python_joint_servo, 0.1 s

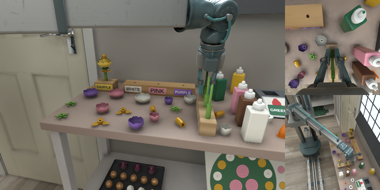R joints -33 89 207 227 13 -81 -59, 802 543 869, 0 26 -97, 100 0 0, 12. Torso joints 615. Base. Camera 737 -37 1077, -22 90 -38, 97 23 -1
arm.servo_j([-0.572, 1.553, 0.207, 0.227, 0.221, -1.412, -1.024])
arm.gripper.move(0.012)
torso.move(0.615)
base.move(0.000, 0.000, 0.000)

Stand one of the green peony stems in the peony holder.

arm.servo_j([-0.572, 1.592, 0.207, 0.227, 0.220, -1.450, -1.015])
arm.gripper.move(0.007)
